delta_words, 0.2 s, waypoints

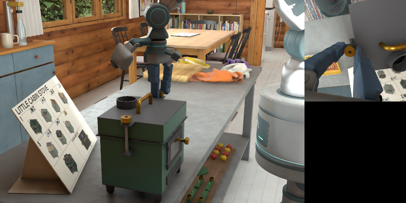R 12 335 1200, 0 100 0, -73 0 -68, 28. Base. Camera 590, 0 29 96, 100 0 0

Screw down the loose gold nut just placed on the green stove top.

R left 2 down 1 away 4 cw 16 close 27 B500500500
